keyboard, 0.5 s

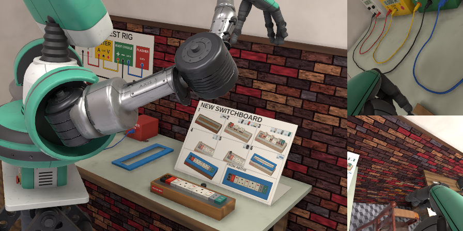R 210 137 1080, 0 100 0, 93 0 38, 96, tips 15 -12 123, 21 106 124, 4 106 125, -13 107 122, -28 104 102. L -363 685 1678, 0 100 1, 39 1 -92, 0, tips 15 -36 124, 16 -54 126, 7 -44 68, -10 -41 60, -21 -40 55. Base. Camera 744, 2 31 95, 100 -6 0

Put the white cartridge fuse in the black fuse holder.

L> d47 r67 s34 e15
